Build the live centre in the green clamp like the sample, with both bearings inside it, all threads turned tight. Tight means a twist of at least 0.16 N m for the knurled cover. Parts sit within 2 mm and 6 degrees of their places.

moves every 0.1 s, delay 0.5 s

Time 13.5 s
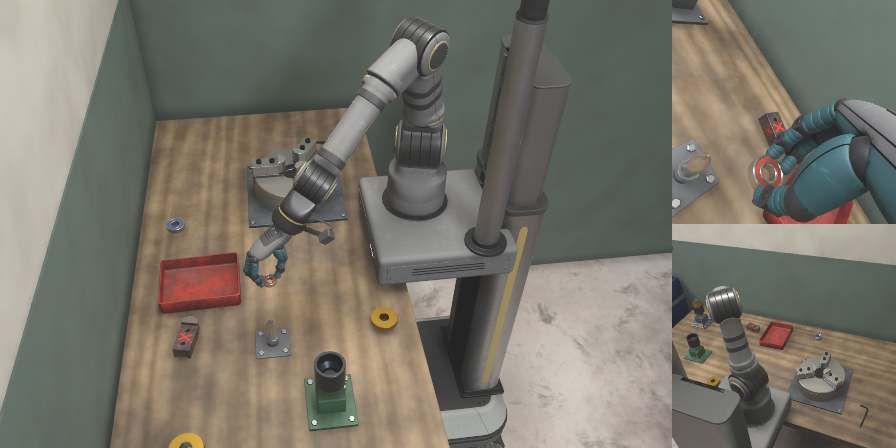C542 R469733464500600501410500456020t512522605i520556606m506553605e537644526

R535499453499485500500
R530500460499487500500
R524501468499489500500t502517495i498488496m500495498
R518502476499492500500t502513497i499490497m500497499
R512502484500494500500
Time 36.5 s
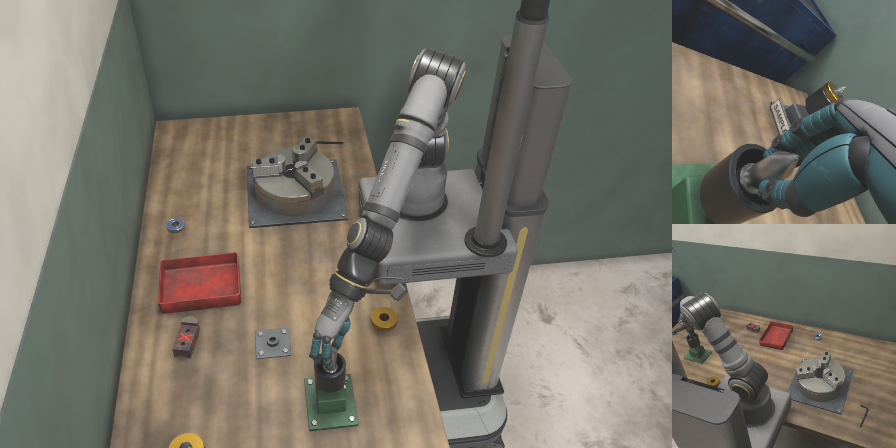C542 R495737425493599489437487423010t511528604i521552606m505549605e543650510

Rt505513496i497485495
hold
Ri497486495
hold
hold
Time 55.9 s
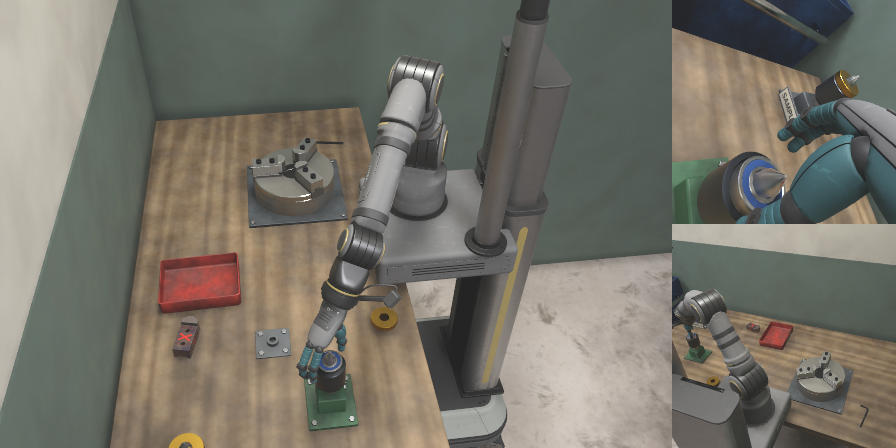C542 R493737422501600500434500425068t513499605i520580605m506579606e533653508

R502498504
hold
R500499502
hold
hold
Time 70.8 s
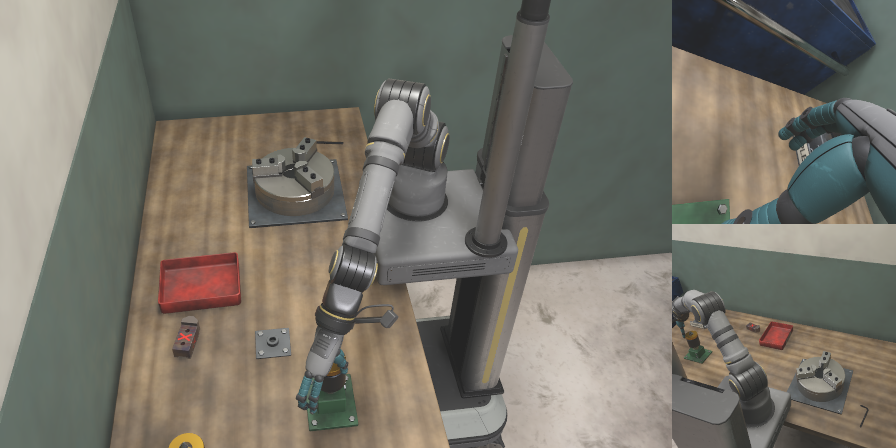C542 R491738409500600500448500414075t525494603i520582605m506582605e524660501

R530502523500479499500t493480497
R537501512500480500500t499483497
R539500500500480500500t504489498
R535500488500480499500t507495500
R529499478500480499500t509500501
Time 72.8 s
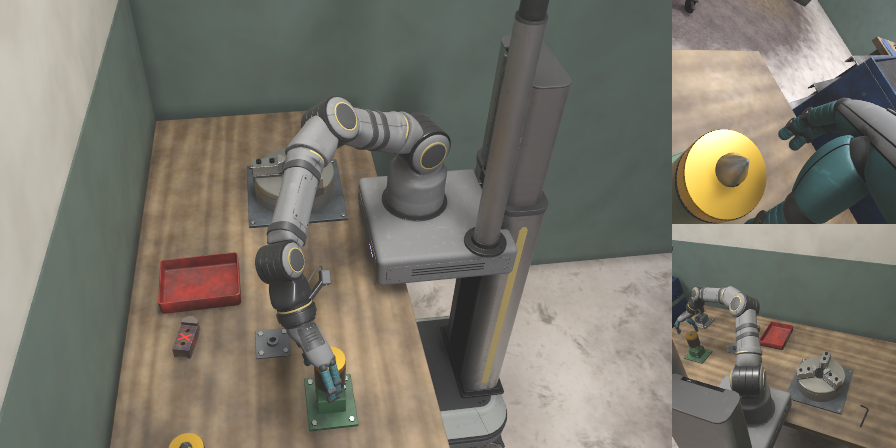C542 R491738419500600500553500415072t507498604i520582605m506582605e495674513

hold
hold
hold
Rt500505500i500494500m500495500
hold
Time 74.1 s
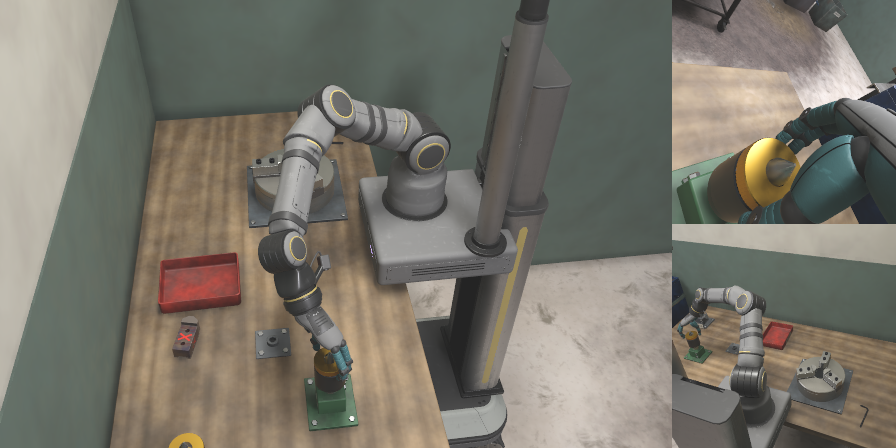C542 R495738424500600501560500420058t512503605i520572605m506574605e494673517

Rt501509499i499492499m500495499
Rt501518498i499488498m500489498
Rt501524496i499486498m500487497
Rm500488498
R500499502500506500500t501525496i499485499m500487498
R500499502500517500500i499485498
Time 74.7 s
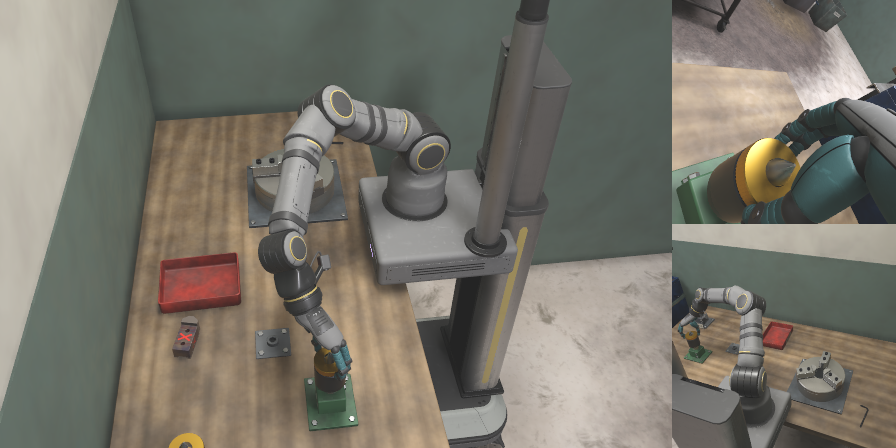C542 R495738424500600501560500420049t513509604i520570605m505570605e494673517

R500499501500531500500
R500500501500544500500t503525496i498485498
R500500501500553500500
R500501502500558500500
R499501502499558500500t505526495
R499500502499556500500
R499499502498552500500
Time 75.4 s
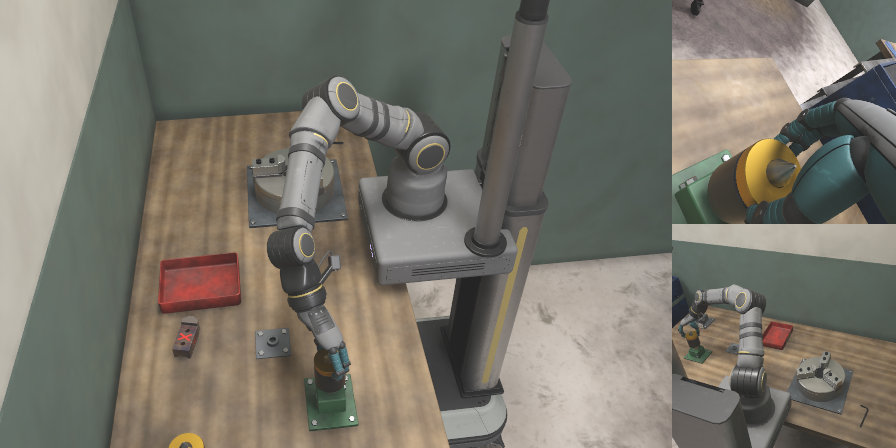C542 R495738424500600501537501407048t510509604i521569605m506569605e498666519

R499498502498547500500
R499498502499544501500t506525496m500487497
R499498501499543501500
R499498501500542501500
R499498501500542501500t509525496m499486497
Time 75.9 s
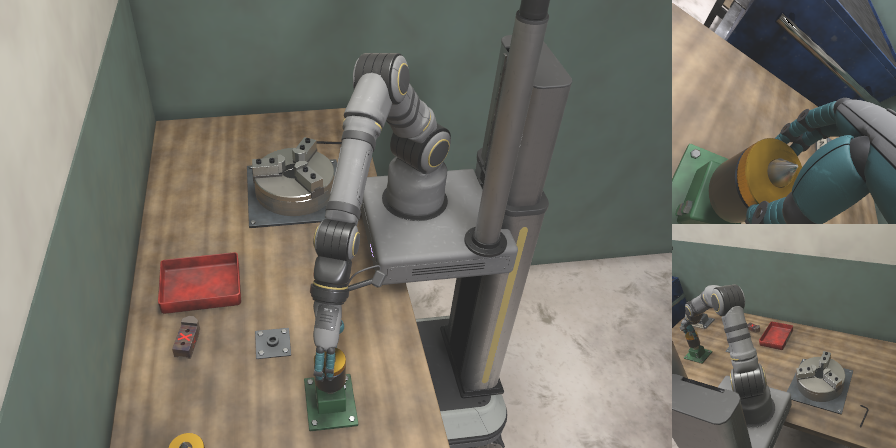C542 R495738424501600501462502408048t510509604i521569605m505570605e524652513

R500498501500538501500
R500498501499530502500
R500500501500489500500t515525496i496485498
Rt518525496
R500499501500483499500t520525496
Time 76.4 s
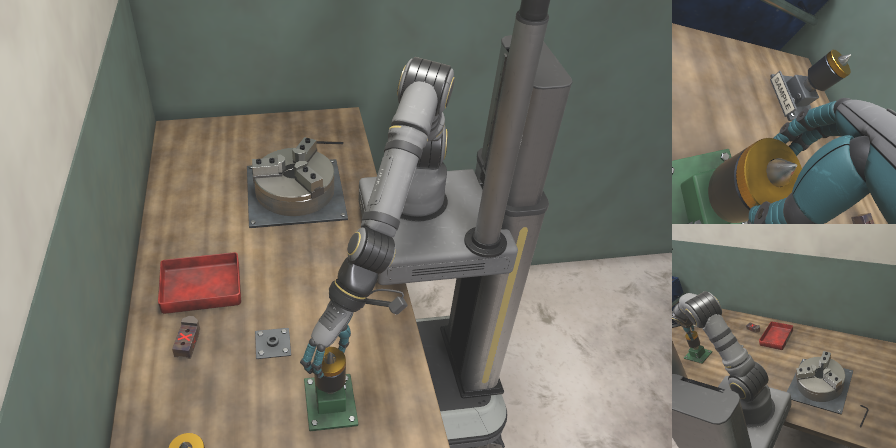C542 R495738424501600500417501444047t507509604i522569605m506569605e539653506

hold
Rt512526495m500489498
R500499500500501500500
hold
hold
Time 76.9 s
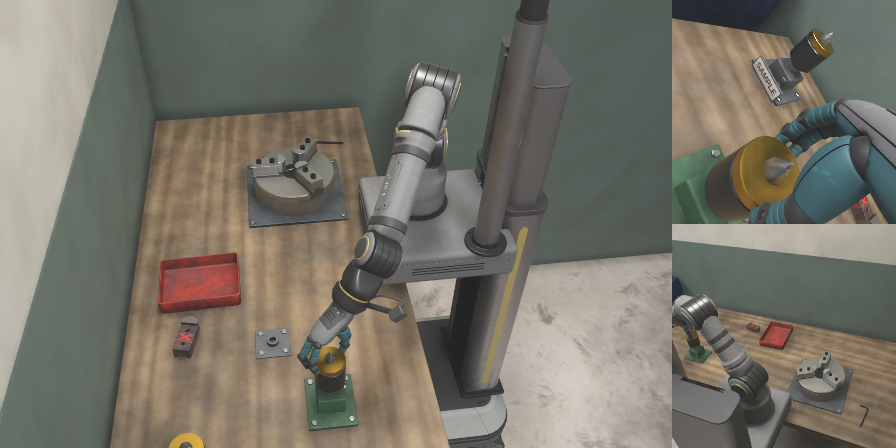C542 R494738425501600500416501445047t510509604i521569605m505568605e540653506

hold
Rt508516498i498490499m500494499
Rt501503500i500498500m500499500
Rt500499500i500501500m500501500
Rt500499500i500502500m500502500
Rt501498500i500502500m500502500
R500500501t501498500i500503500m500502500
Rt502493500i500507500m500508500
Rt502491500i499509500m500511500
Rt502493500m500509500
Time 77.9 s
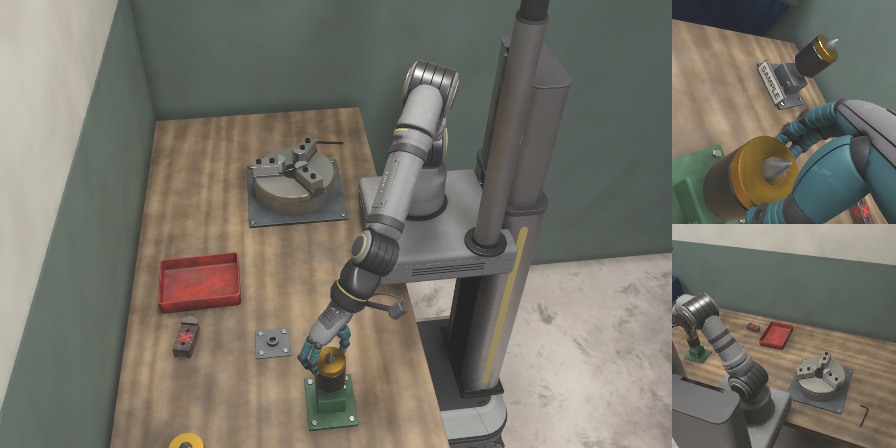C542 R494738425501600500417501445050t510507604i521570605m505569605e539653506

Rt501497500i499503500
R499496501
R500488500
R501478500500498499500
R501470500500496499500
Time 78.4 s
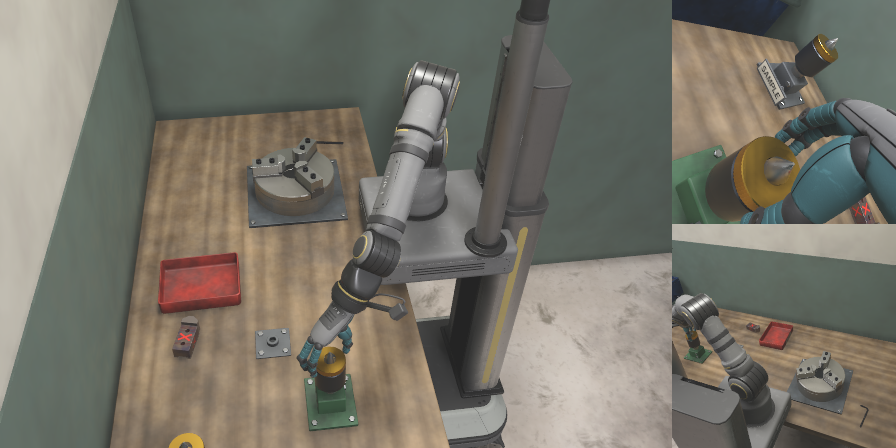C542 R494738424501600500416501445067t512499604i521579606m505578606e540653506

R501467502500492500500
R501468504499486500500
R503471507499482500500
R504474509500479500500
R505476510500479500500
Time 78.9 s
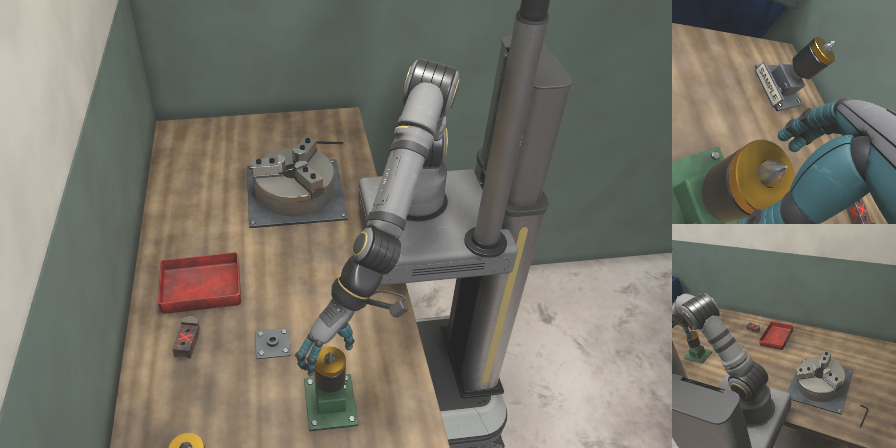C542 R495734424502600500417502444071t512498604i520581606m505581605e539652508

R505477511500478500500
R504479510500479500500
R503481508500480500500
R502485506500483500500
R501490503500488500500
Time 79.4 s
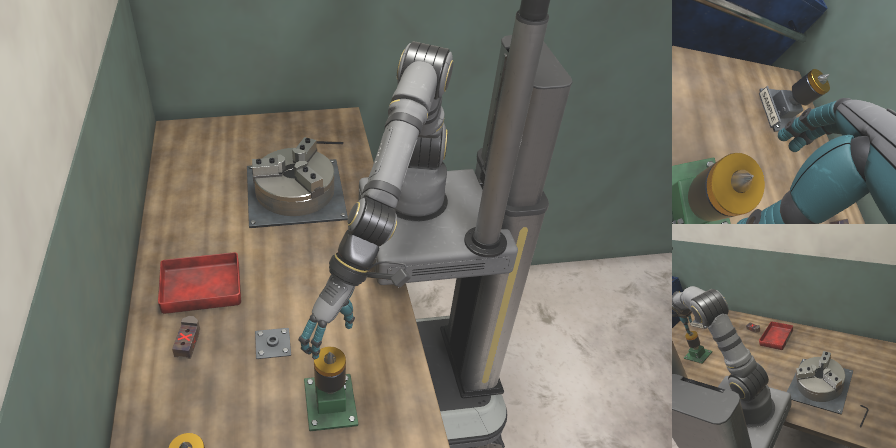C542 R496722426501600500430501428071t512498604i520581606m505581605e537647517

hold
hold
hold
hold
hold
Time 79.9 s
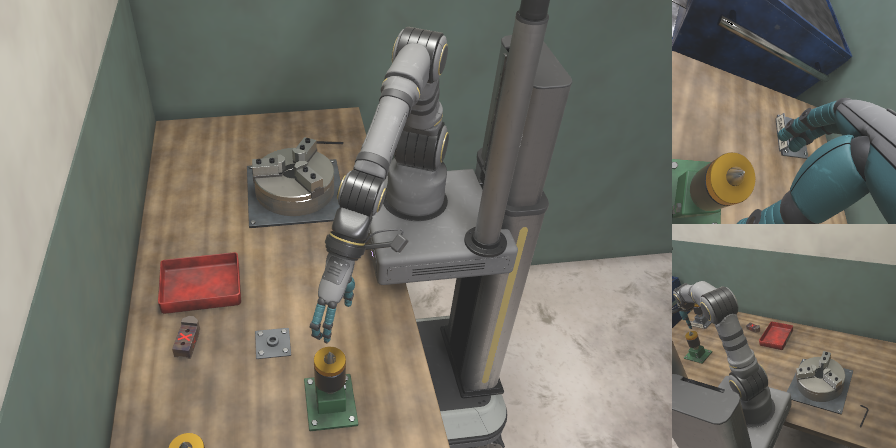C542 R498715429501600501452501412071t512498604i520581606m505581605e535645523

hold
hold
hold
hold
hold
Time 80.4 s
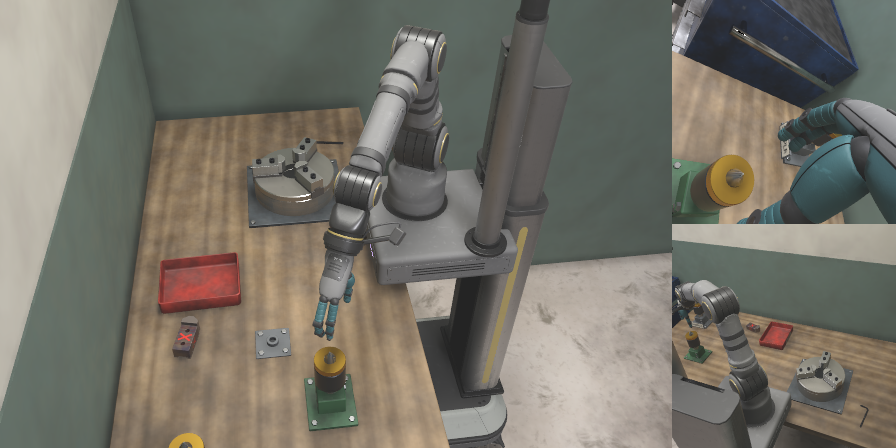C542 R498714429501600501456501410071t512498604i520581606m505581605e535645523

hold
hold
hold
hold
hold
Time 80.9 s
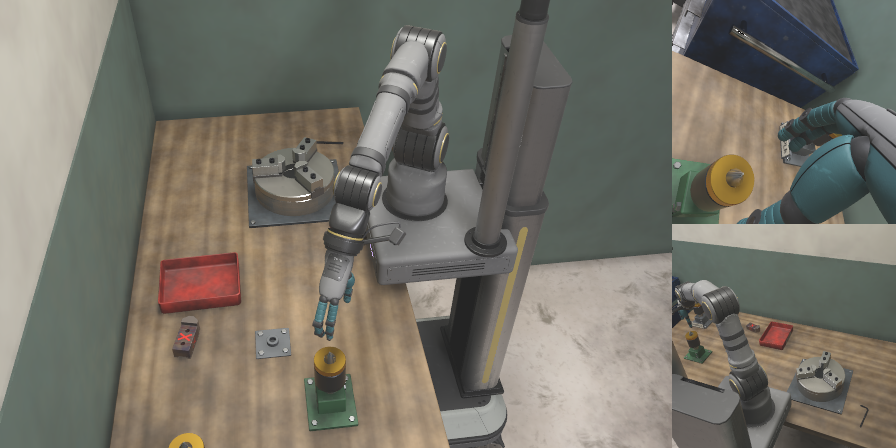C542 R498714429501600501456501410071t512498604i520581606m505581605e535645523

done
